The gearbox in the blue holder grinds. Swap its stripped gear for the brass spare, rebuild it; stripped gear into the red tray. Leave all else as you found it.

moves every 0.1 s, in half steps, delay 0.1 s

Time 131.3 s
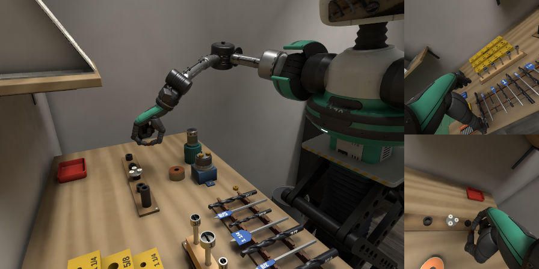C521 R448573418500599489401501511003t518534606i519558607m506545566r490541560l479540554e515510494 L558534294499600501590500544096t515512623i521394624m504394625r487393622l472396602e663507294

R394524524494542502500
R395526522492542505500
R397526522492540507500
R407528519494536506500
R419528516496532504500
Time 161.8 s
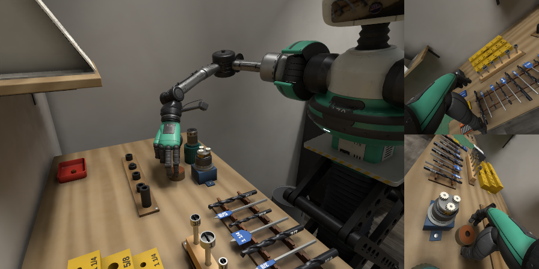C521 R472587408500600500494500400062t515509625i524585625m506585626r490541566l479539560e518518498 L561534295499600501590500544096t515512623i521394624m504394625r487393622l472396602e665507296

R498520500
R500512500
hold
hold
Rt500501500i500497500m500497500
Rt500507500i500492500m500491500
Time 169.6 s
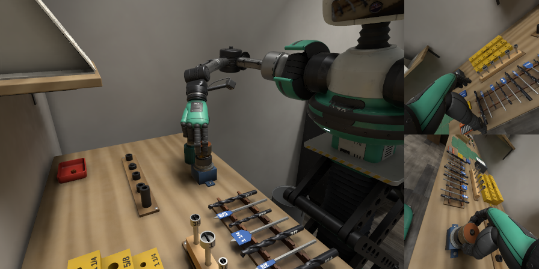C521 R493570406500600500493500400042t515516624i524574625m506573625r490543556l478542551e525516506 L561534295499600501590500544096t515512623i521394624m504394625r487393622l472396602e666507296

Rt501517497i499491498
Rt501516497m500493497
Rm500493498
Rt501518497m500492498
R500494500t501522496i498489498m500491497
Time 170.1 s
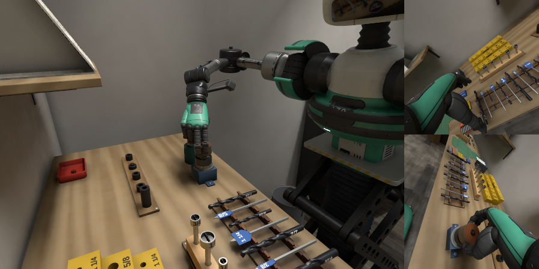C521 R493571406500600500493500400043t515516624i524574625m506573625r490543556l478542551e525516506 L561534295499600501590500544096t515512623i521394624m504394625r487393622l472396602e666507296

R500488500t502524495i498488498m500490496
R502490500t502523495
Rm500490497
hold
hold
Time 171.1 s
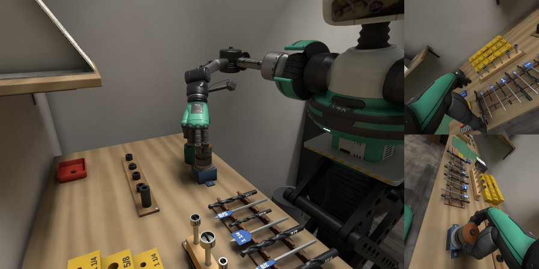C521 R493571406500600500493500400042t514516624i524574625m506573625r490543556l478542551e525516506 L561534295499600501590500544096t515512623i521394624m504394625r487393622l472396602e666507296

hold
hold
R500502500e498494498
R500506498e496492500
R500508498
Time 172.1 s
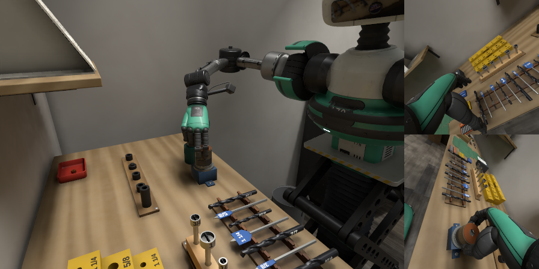C521 R493573406500600500494500400046t514514625i524576626m505574626r490543556l478542551e525515506 L561534295499600501590500544096t515512623i521394624m504394625r487393622l472396602e665507296

Rt500498500i500502500m500502500
R500496500t500495500i500505500m500507500r500499501l500499501
R500484500t500494500i500507500m500509500r500500503l501497503
R500468500t501500500i500502500m501503500r500498505l500499504
R500450502t501497500i500505500m501505500r500499503l501499503
R499438508500498500500t500494500i500507500m500507500r500497504l501500505
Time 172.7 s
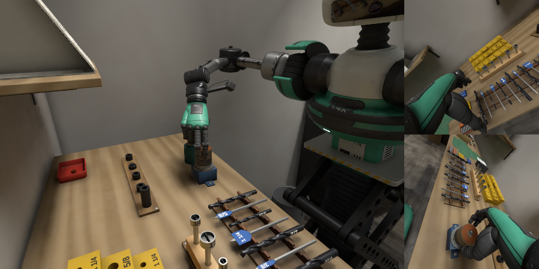C521 R493570405500600500494500400058t515509625i524582626m506582626r490542559l478539553e525515506 L561534295499600501590500544096t515512623i521394624m504394625r487393622l472396602e665507296

R490438533t500494500r500498504
R481448562500500500500m500504500l500500503
R474464584r500500502l500500502
R475476592
R475490590r500501501
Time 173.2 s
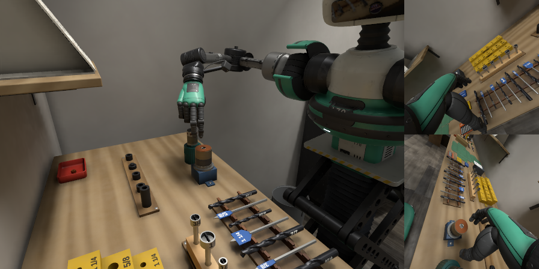C521 R490557416500600499495499400070t515504625i524589626m506589626r490539565l478539559e531516512 L561534295499600501590500544096t515512623i521394624m504394625r487393622l472396602e665507296

R476500580502502500500r500501501
R482510558
R489516535
R495514514
R498506504
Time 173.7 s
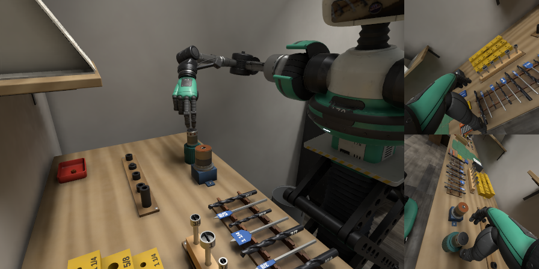C521 R485557433500600500494500400071t515504625i524589626m506589626r490540566l478539559e539521518 L561534295499600501590500544096t515512623i521394624m504394625r487393622l472396602e665507296

hold
hold
R500506500500488498500
R500514500500474496500
R498524500499458492500
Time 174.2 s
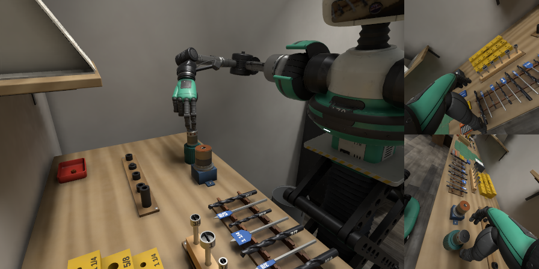C521 R485559434501600500499500400071t515504625i524589626m506589626r490540566l478539559e539521518 L561534295499600501590500544096t515512623i521394624m504394625r487393622l472396602e665507296

R498532500501448490500
R496542500503444488500e447476460
R498550500503444488500e447476456
R498562500503454492500
R500572500504468496500
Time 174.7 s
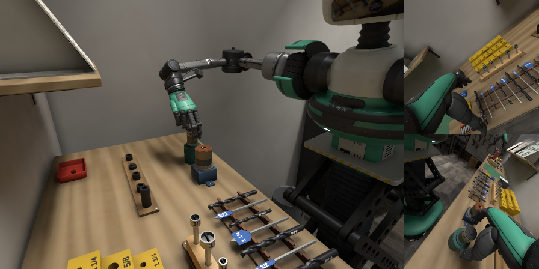C521 R485569434509599504543500410071t515504625i524589626m506589626r490540566l478539559e529517510 L561534295499600501590500544096t515512623i521394624m504394625r487393622l472396602e666507296

R500560500502484498500
R500540500t500502500i500498500m500497500
R500518500500498500500t500507500i500493500m500492500
Rt500511500i500489500m500488500
R502500500t500510500i500491500m500495500
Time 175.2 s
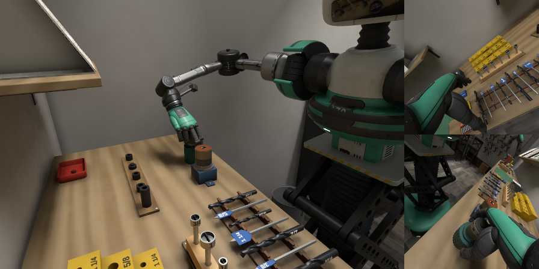C521 R484580434511599506552500415061t515508625i524584626m506584626r490540566l478539559e524518505 L561534295499600501590500544096t515512623i521394624m504394625r487393622l472396602e665507296

Rt500498500i499500500m500501500
Rt501509499i499497499m500495498r500500499l500500499
Rt501521497i499491499m500489497r500500497l501500497
Rt502529494i499486498m500485496
Rt502528495r500500497l501501497
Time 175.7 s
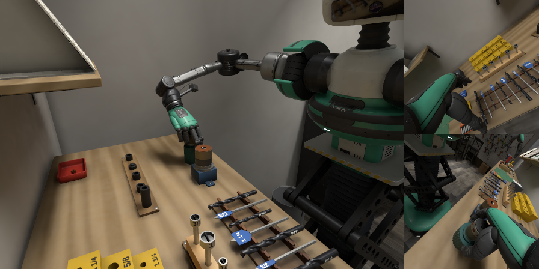C521 R485580434511599507552500415054t515512624i524581625m506581625r490540564l479539558e524518505 L561534295499600501590500544096t515512623i521394624m504394625r487393622l472396602e666507296

Rt502529494i499484498m499483497r500500497
Rl500500498
Rr500500497l500500498
hold
Rt502530494r500501497l500501498
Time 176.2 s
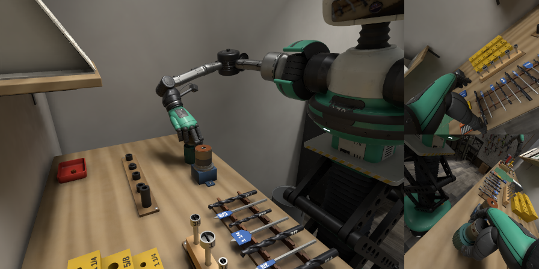C521 R485580434511599506552500415053t515512624i524580625m506580625r490540560l479540554e524518505 L561534295499600501590500544096t515512623i521394624m504394625r487393622l472396602e666507296

R500492500
R500480500
R500460498500496500500t501530494r500501498l500501498
R502440496500486500500
R503424488500474500500e485474481
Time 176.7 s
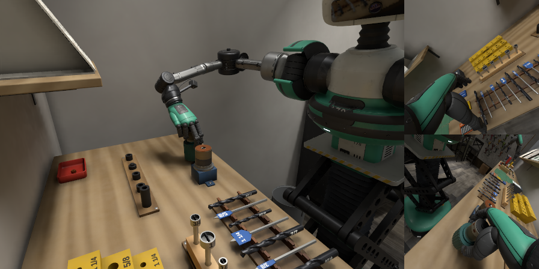C521 R485575434511599507554500416053t515512624i524580625m506580626r490541557l478541551e524517505 L561534295500600501590500544096t515512623i521394624m504394625r487393622l472396602e666507296

R506420477500464500500i498486498m500485496r499502499e473468466
R509420465500456500500e470464454
R515424457500452500500e468466446
R516428451500452500500e467464438
R518436444500454500500e469468434
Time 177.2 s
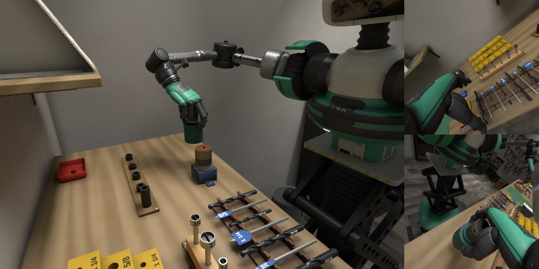C521 R487556427507599509579500439053t514512624i523580625m506580626r490543555l478542551e518510496 L561534295500600501590500544096t515512623i521394624m504394625r487393622l472396602e665507296

R519442436500454500500e470466426
R523452430500454500500e472470420
R523472428500456500500e476476420
R521502434500458500500e480490427
R516522451500464500500
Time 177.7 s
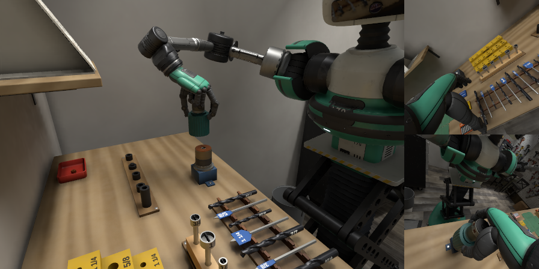C521 R492545410503599511597500475053t514512624i523580625m506580626r490543555l478542551e511502478 L561534295499600501590500544096t515512623i521394624m504394625r487393622l472396602e665507296

R510530475500472500500
R503524492500484500500
hold
hold
hold
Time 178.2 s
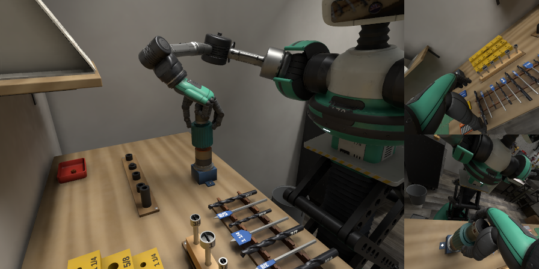C521 R493551405501599512600500492053t514512624i523580625m506580626r490543555l478542551e508503469 L561534295500600501590500544096t515512623i521394624m504394625r487393622l472396602e665507296

hold
R502508502498500498500
R502518506496500498500
R502522506496500498500
R500518502
R500520500
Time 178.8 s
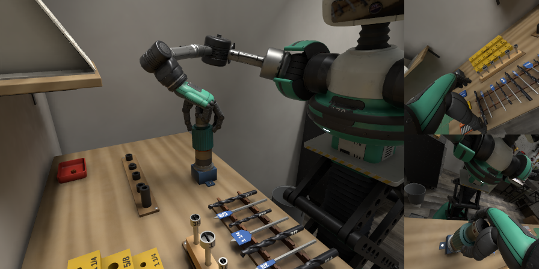C521 R494554406502599510600499492053t514512624i523580625m506580626r490543555l478542551e508505470 L561534295499600501590500544096t515512623i521394624m504394625r487393622l472396602e665507296

R500522498
R502526498e498506498
R502528498e500504500
R500526500e498504496
R500522500
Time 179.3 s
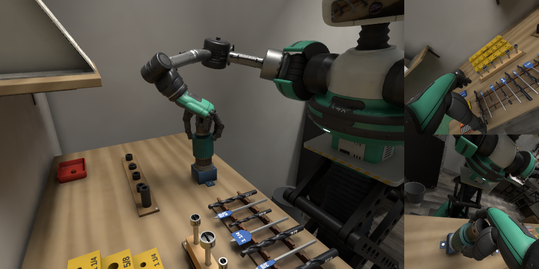C521 R494560406502599510600498492053t514512624i523580625m506580626r490543555l478542551e508507470 L561535295500600501590500544096t515512623i521394624m504394625r487393622l472396602e665507296

R500520500
R500516498
R500514498
R502512500
R500506500
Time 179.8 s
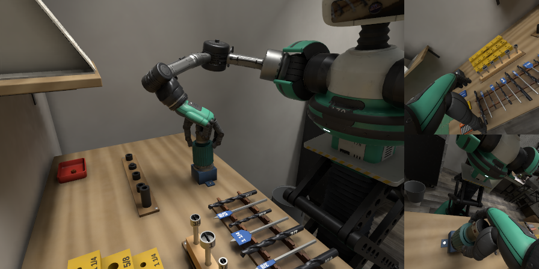C521 R493566405502599510600498492053t514512624i523580625m506580626r490543555l478542551e507509470 L561534295499600501590500544096t515512623i521394624m504394625r487393622l472396602e665507296

hold
hold
hold
R498498500500542500500
R498498500500584500500e520502573
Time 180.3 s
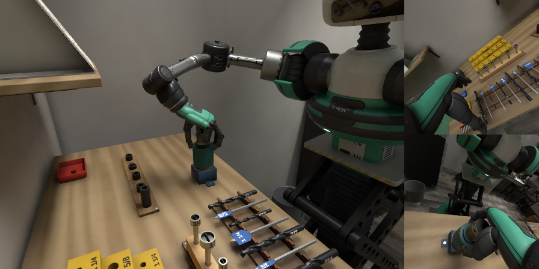C521 R494567405502599510600499491053t515512624i524580625m506580626r490543555l478542551e507509470 L561534295499600501590500544096t515512623i521394624m504394625r487393622l472396602e665507296

R498498502500610500500
R498498502498612500500e540500601
R498498502498612500500
R498498502500612500500
R498498502500612500500
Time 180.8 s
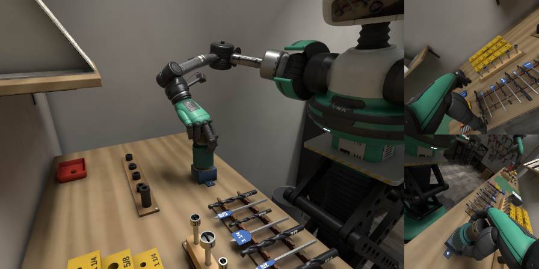C521 R494567405509600504553499415053t514512624i524580625m506581626r490543555l478542551e514510490 L561534295499600501590500544096t515512623i521394624m504394625r487393622l472396602e666507296

R498498504498612500500e560510576
R498498504498606500500
R500498502498598500500
R500498502500594500500
R500498502500592500500
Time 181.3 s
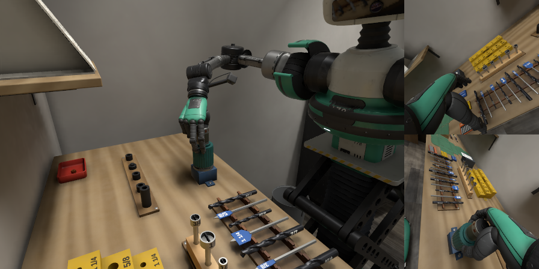C521 R494567405509599495465499406053t514512624i524580625m506581626r490543555l478542551e527513508 L561534295499600501590500544096t515512623i521394624m504394625r487393622l472396602e666507296

R500500502500592500500
R502500502500596500500
R502500502500600500500
R502500502500606500500e453448435
R502500502502610500500t503528495m500484496
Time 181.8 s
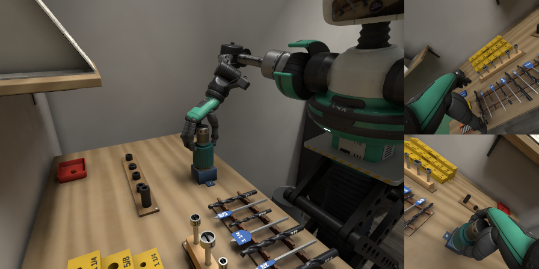C521 R493567405503599489407499462053t514512624i524580625m506581626r490543555l478542551e526511506 L561534295500600501590500544096t515512623i521394624m504394625r487393622l472396602e666507296

R502500502502610500500
R502500502502610500500e447454380
R502500502502610500500t502529494
R502500502502604500500t501523496i499489498m500488497
R502500500502570500500t500508500i500496500m500496500
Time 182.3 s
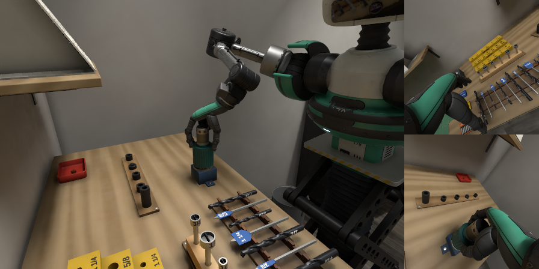C521 R493567405493599492416499554053t516512624i524580625m506580625r490543555l478542551e513499481 L561534295499600501590500544096t515512623i521394624m504394625r487393622l472396602e665507296

R502500500500532500500t499500500i500501500m500501500
R502500500498506500500t500499500i500501500m500501500e500496496
R500500500494490500500t500498500i499502500m500502500e507492512
R500500500496450500500t500498500i499502500m500502500
R498500500498410500500t500495500i500505500m500505500r500499501l500499501
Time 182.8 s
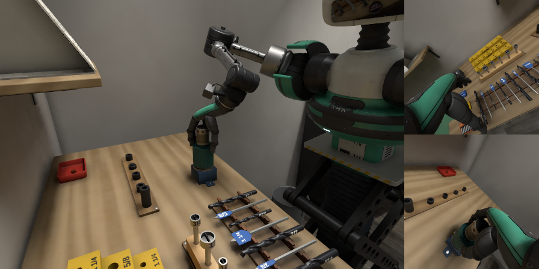C521 R494567405492599491426500567059t516509625i524583625m507583626r490543555l478542551e511498473 L561535295499600501590500544096t515512623i521394624m504394625r487393622l472396602e665507296

R498498502498386500500i500505500m500506500r500499502
R498498502498382500500t500498500i500503500m500504500r500498506l501498505e554544626
R500498500498382500500m500500499r500499504l501499504
R500498498498384500500r501497504l501498504
R498500498498392500500m500499500r500499505l501499503
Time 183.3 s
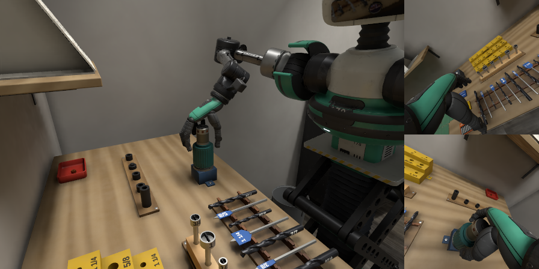C521 R494567405503599489403501477067t515506625i524588625m507588625r490541561l478540555e521506499 L561534295499600501590500544096t515512623i521394624m504394625r487393622l472396602e666507296

R496498500498398500500
R496498500498404500500r500501503l500500502e522516522
R498498498496406500500
R498496496496408500500r500500501l500500501
R498498498498406500500l500501501e472506474
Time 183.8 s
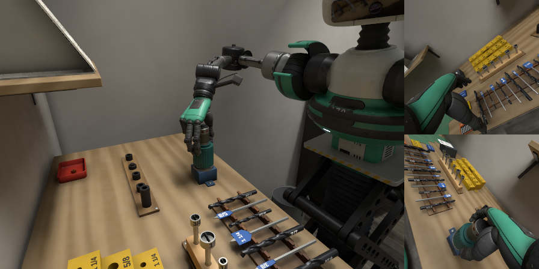C521 R494567405511599495455501411067t515506625i524588625m507588626r490540566l478538559e528514509 L561534295499600501590500544096t515512623i521394624m504394625r487393622l472396602e665507296

R498498498498400500500
R498500498498392498500
R498496496498386500500
R502500496498382500500
R504500498500380500500
